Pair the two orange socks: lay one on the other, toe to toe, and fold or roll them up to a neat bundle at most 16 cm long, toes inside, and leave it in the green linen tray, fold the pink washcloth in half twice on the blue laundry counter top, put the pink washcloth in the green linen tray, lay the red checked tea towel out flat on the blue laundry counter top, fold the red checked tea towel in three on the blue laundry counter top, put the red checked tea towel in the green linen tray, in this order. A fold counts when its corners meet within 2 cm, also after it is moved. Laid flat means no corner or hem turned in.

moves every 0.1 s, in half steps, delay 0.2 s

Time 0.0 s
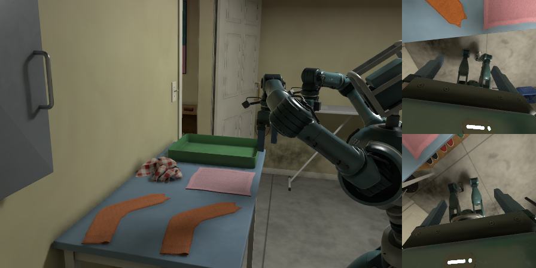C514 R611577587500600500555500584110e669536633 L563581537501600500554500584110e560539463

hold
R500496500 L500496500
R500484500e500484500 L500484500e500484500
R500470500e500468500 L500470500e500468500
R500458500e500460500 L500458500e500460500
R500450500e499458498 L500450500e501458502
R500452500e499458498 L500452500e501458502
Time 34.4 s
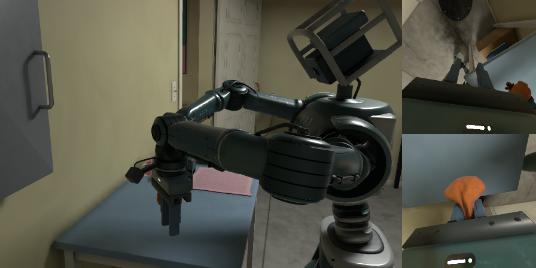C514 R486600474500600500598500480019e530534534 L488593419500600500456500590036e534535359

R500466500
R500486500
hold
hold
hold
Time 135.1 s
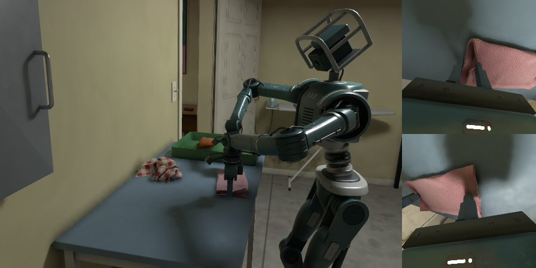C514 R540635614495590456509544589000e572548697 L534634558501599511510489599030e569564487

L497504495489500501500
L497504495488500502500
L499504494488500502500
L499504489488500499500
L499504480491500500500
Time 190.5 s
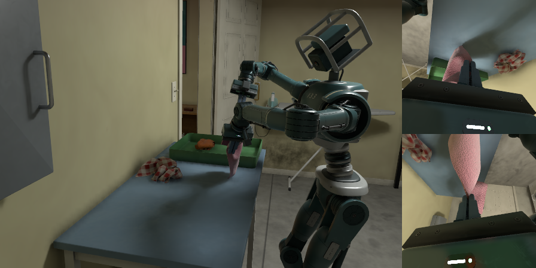C514 R546563612479579443597523495003e591527710 L537597577488587548401490493003e574546481

R531524504481510490500 L522438459476518497500
R530524502480510488500e531522525 L523436461476518497500
R530526502480510488500 L523438461477518494500
R530526502483508489500 L524440463478518493500
R528524501486508490500 L520446469481516494500
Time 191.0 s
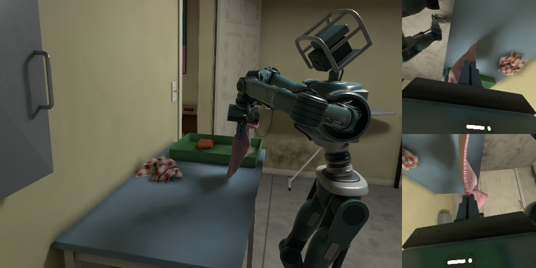C514 R555569613480570431598511483003e599534718 L543580564496596529401493511002e577536481

R522518502486506491500 L516458474484512495500
R513510502493504495500 L508476485490506498500e503480505
L502492495497502499500
hold
hold
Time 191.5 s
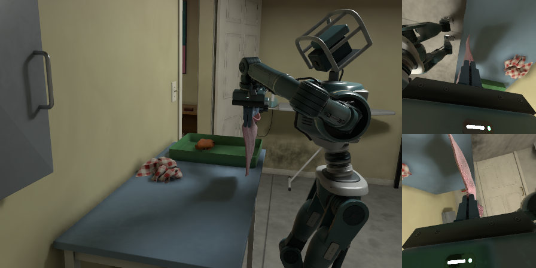C514 R562575613481561424597500476003e605540723 L548567557503599513403500524002e577530483

hold
hold
hold
R500500500499500498500
hold
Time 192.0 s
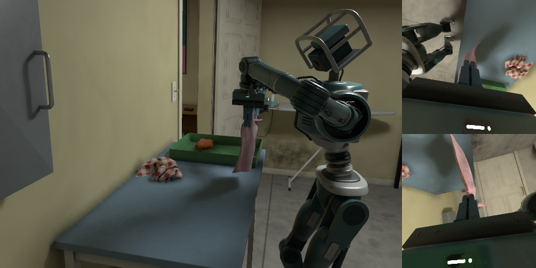C514 R562575613481562424597500476003e605540723 L548567556503599513403500524002e577529483

R500500500500500500500
hold
hold
hold
hold
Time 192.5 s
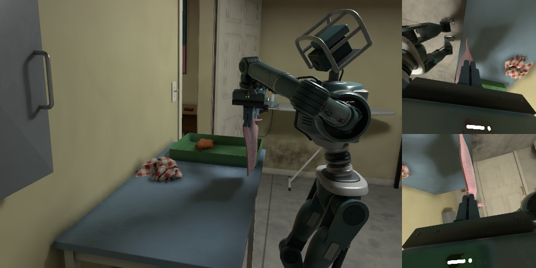C514 R562575613481561423597500476003e605540723 L548567556503599514403500524002e577529483

hold
hold
hold
hold
hold
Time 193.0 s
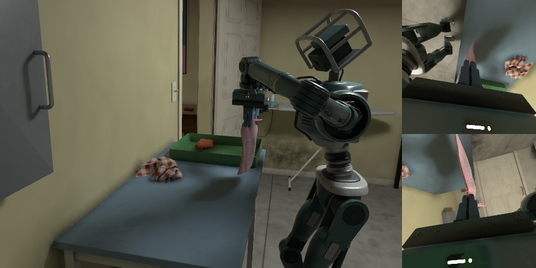C514 R562575613481561423597500476003e605540723 L548567556503599514403500524002e577529483

hold
hold
hold
hold
hold
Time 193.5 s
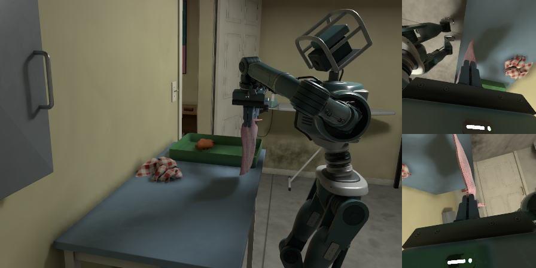C514 R562575613481561423597500476003e605540723 L548567556503599514403500524002e577529483

hold
hold
hold
hold
hold
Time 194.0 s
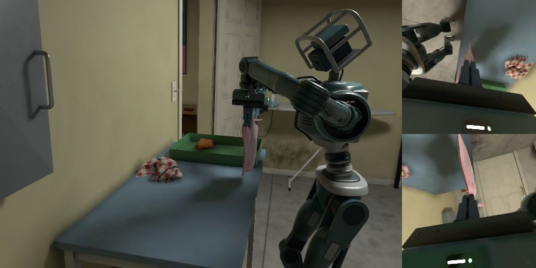C514 R562575613481561423597500476003e605540723 L548567556503599514403500524002e577529483

hold
hold
hold
hold
hold
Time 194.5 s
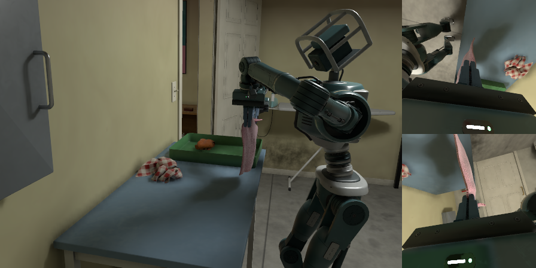C514 R562575613481561423597500476003e605540723 L548567556503599514403500524002e577529483

hold
hold
hold
R483512507498504496500 L480510506498500501500
R464524512495506491500 L458524511
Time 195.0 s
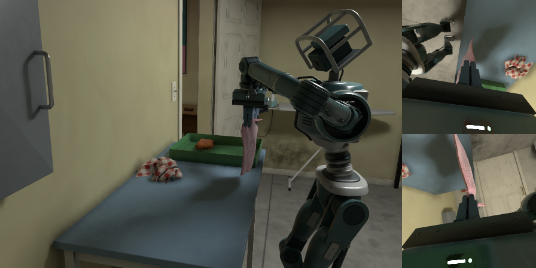C514 R562575613481561423597500476003e605540723 L548567556503599514403500524002e577529483

R445534515494510485500 L436538515497502499500
R434544516493514483500 L422548518496502502500
R432552517496518479500 L418556520497500504500
R433558519500520473500 L421564521
R435562518502524470500 L424570519500500504500e468520535
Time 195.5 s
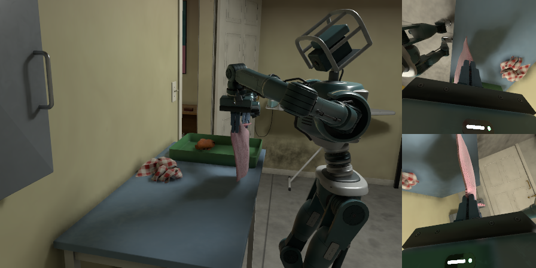C514 R551582616481560422594489469003e601545722 L535575560503599511403500524002e570532489

R437566517504526469500 L428574517501500506500
R440566515505526470500e459502474 L430572516501500506500
R442566514507526469500 L432574517501500506500
R447564514508526471500 L438576515501500506500
R453564513508528471500 L444574514
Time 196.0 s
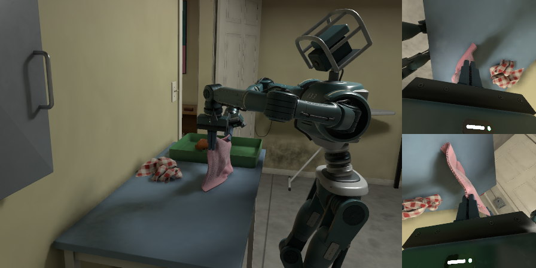C514 R533600620483566427579465449003e591548716 L514594565500599511403497524002e561539500

R458560511508528473500 L452572512
R466560509509526475500 L460570510
R472560508509526475500 L466568509
R477556508510526477500 L471566509
R479550507509524479500 L474562507499500498500
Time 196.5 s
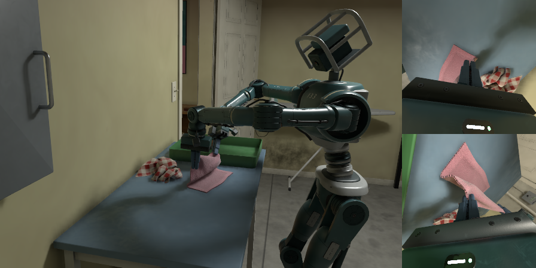C514 R520617623485576437552452430003e580550707 L499615568497599511403495524002e554549510

R480544506509522482500 L478554505500502496500
R484534504508520485500 L482544505499502494500
R486524503508516489500 L487534505498500492500
R492512502503508494500 L495520503
hold
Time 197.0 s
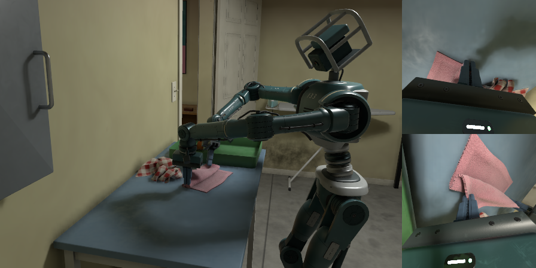C514 R515631625487583446525450417003e573552699 L493631570501599511403498524002e551559520

hold
hold
hold
hold
R506482499500496504500 L506478499
R514462497500490509500e512472514 L513454495
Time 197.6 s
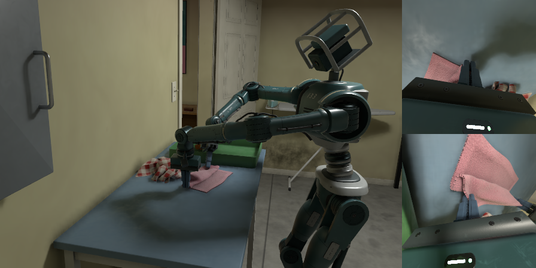C514 R514632625488585448521451415003e572552697 L492633570503599510403500524002e551561523

R521444496499482512500e516466518 L521428493
R527432495497478515500 L528414492
R528422492496476518500 L532406492
R529422494496476518500 L535406493e515444465
R529422491496474518500 L534404491
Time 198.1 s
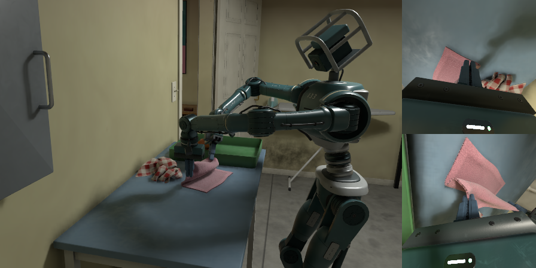C514 R518620624486583445536453419003e576546702 L496619569502599510403500524002e552553516

R534424491497474520500 L536406490
R540426490498474522500 L546410489
R550432488498474522500 L556418486
R560440485498474522500 L568430483
R568448483499474523500e538484525 L577440480
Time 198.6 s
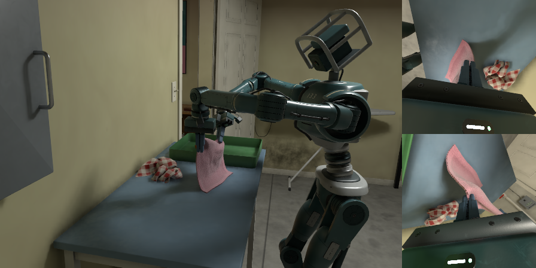C514 R527599622485578439562460433003e585539710 L507593567502599510403500524002e557539506

R576458481499474523500e540484524 L585452478
R580466481498474522500 L592464477
R582472480498476522500 L594470476e544486450
R582472480498478522500 L594472476e545488452
R582474480499478521500 L592474477e543492457
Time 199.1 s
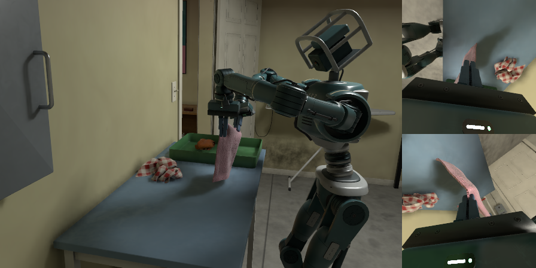C514 R546585617483573434584475451003e595536716 L529577561502599510403500524002e567533492

R576476481499478521500 L587476477500502500500
R560480485499482516500 L569482482
R545486490499488512500 L551486489
R522494495 L527494495
R506498499
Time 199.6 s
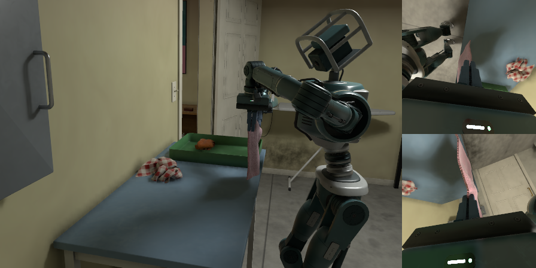C514 R567578612482569430595492469003e603534721 L552570555501600510403499524002e579530481

R500500500500498500500
hold
hold
hold
hold
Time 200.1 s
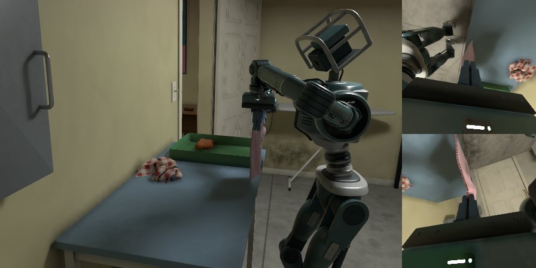C514 R570577611483568429596495471003e604534721 L556570554502599510403500524002e580530480

hold
hold
hold
hold
hold
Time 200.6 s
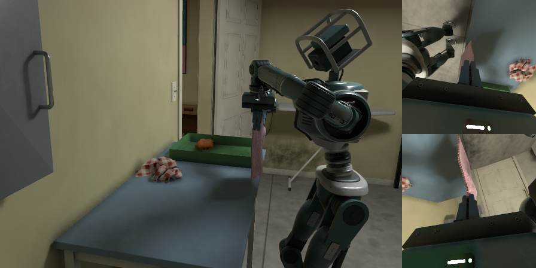C514 R570577611483568429596494471003e604534721 L556570554502599510403500524002e580530480

hold
hold
hold
hold
hold
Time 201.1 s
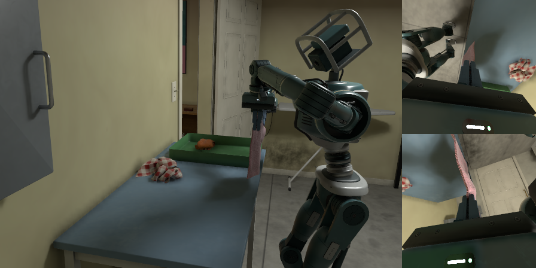C514 R570577611483568429596494471003e604534721 L556570554502599510403500524002e580530480

hold
hold
hold
hold
hold
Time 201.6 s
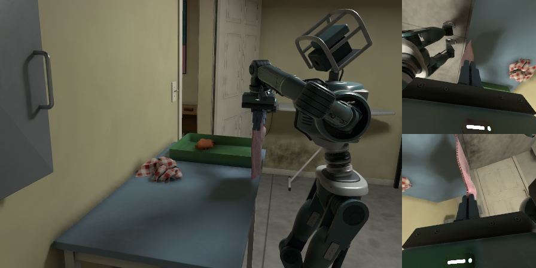C514 R570577611483568429596494471003e604534721 L556570554502599510403500524002e580530480

hold
hold
hold
hold
hold
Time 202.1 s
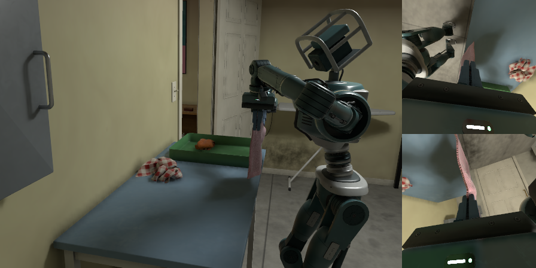C514 R570577611483568429596494471003e604534721 L556570554502599510403500524002e580530480

hold
hold
hold
hold
R508508498501498493500 L508506498500500496500
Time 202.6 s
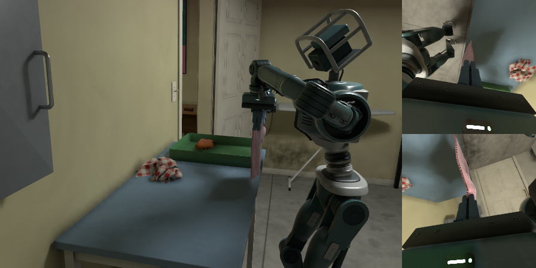C514 R570577611483568429596494471003e604534721 L556570554502599510403500524002e580530480

R518516495502498483500 L518514495499500494500
R522520495504498478500 L523518492498500492500
R524522494503496476500 L523522492498502492500
R522532495503496476500 L521534493497502490500
R521544496502498478500e479506491 L520546494497500490500
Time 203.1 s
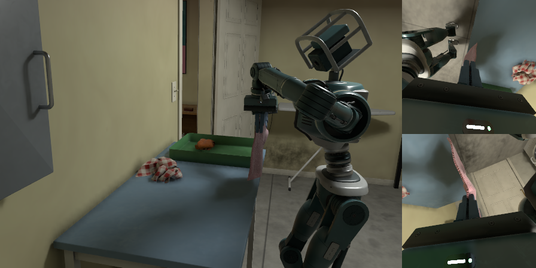C514 R573580610491571430595485472003e602535720 L559572554506599509403504524002e581532479

R512558496502500486500 L512560496498500492500
R500566500501504493500 L500568500498500492500e493518499
R482564505500506496500 L479566507499500494500
R463552510502508495500 L458554511500500496500
R447534514503512492500 L440540515
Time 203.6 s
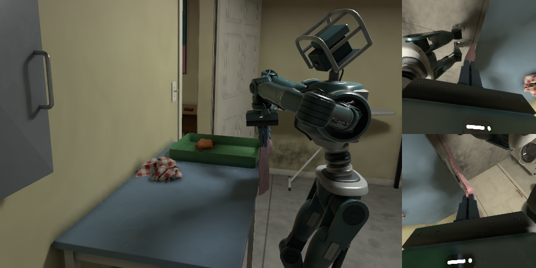C514 R577594609503572431591470472003e596538718 L563586552514599507404512524002e580537478

R437522517503516492500 L430528516
R435520518503518492500 L428524517
R437522517503520489500e482500487 L431528518
R442526514505520488500 L436532515
R450528512506522490500 L444534514
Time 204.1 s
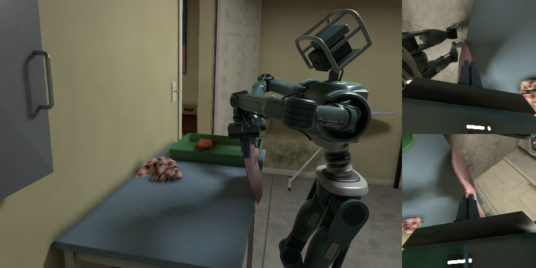C514 R563604613499573432585464461003e593543716 L547597557516598507404514524002e571540485

R456528511506524490500 L450536512
R458528511506522490500 L452536512
R458528511505522488500 L452536512
R458530511505522488500 L452536512
R461530511504522491500 L456536511501500502500
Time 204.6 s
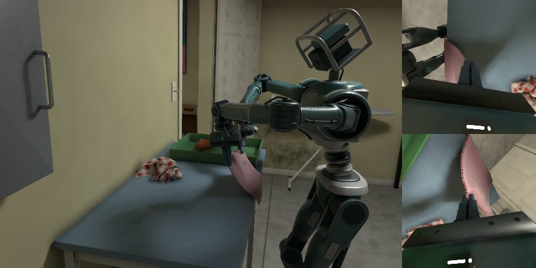C514 R549611617494577436571459443003e587543713 L531607560516598507404514524002e563545494

R463528510504522491500 L458536511500500504500
R464528510503520489500 L460536510501500506500
R464530510505520488500 L460536510503500505500
R466530509505520488500 L460536510503500505500e485514528
R466528509503520489500e480502479 L463536510501500506500
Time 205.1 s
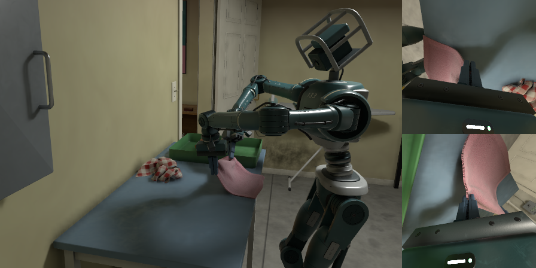C514 R538619619489580441553454428003e582544708 L519618563513599507404511524002e558550502

R466528509503520489500 L463534510501500506500
R466526509504518491500 L463534508501500506500
R471526509502516490500 L465532507501500506500
R474522507502516490500 L468528508501500506500
R476518506503514492500 L471524509502500508500
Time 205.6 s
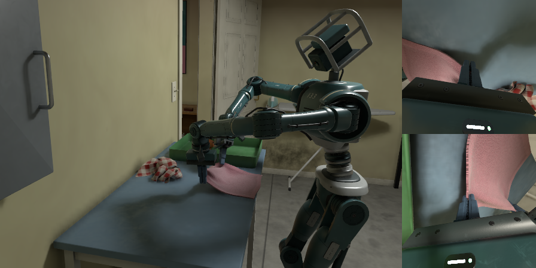C514 R528628622488584446534453419003e577546703 L508628566508599509403506524002e554555509

R482516505501512493500 L476520506502500508500
R490510503 L486510503
hold
R500500500500502500500 L500500500
hold
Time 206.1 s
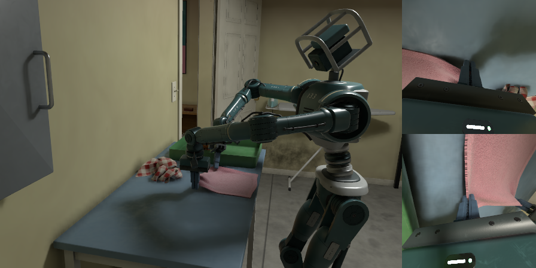C514 R523632623488585448521451415003e574549700 L501634568503599510403500524002e553558514

hold
R492500502510502497500 L492502502502500504500
R482500505517504493500 L486502503503500505500
R478500505519506493500 L482502505503500505500
R482504505519506493500 L482504505501500506500
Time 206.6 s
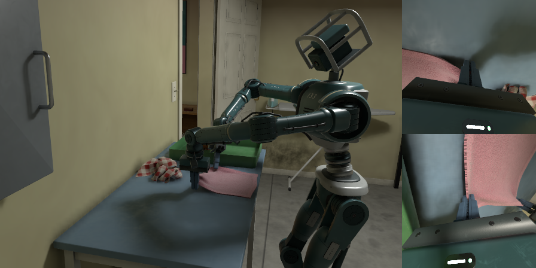C514 R522633623488586451520453414003e573548698 L500634568502599510403499524002e553559514

R482502505519506493500 L483504507501500506500
R483502507519504493510 L482502505501500506510
R489506508520502494500 L484502504502500508500
R497506511518502495523 L488502502503500510515
R501506511518500495500e493496483 L490502503503498510500
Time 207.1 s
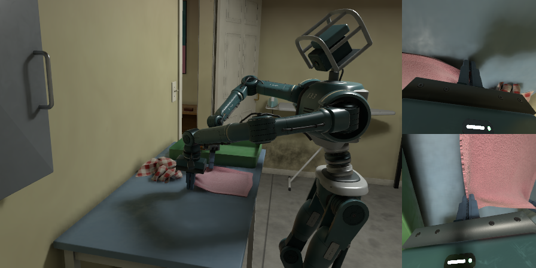C514 R517633625492594467512468406003e567544689 L495635569496599511403494524009e552560516

R502508512518500495500e493506486 L490502503502498508500
R501506515514500497500e495504491 L486500503503500510500
R500502518511500499500 L482500505503500510500
R503500519508500498500 L480498506501500511500
R503498519508498498500 L482494505503500510503
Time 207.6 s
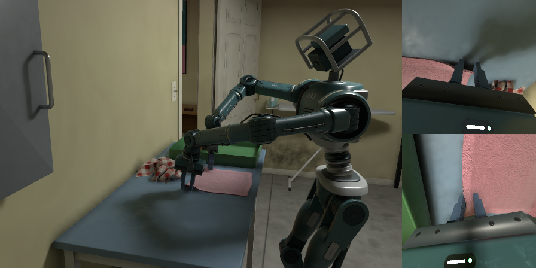C514 R517635628496598482511483402025e565543684 L492635570488598514404485523024e553560514

R498482514507492501500 L490482503
R494462505507482501505 L498466501500500500505
R488450502505466502500 L504454500499500494500
R482452500504454503506 L505456502499500489500
R479472499501450502500 L501474506498502488500
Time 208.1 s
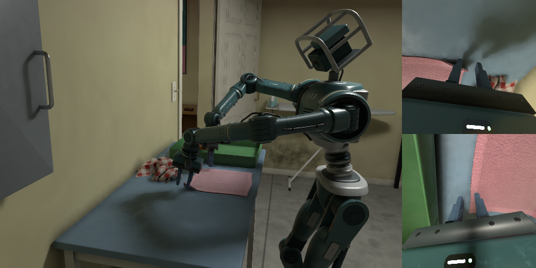C514 R516630632497599490518490402026e565540683 L489631571482597515405479523031e553558514

R478492496496446502500 L498492510497502486500
R477504494496446502500 L498500510497502486500
R477504494497446504503 L498502510497502486503
R477502494497446506500 L497502508497502486500
R477500494496446505500 L497500508499502485500
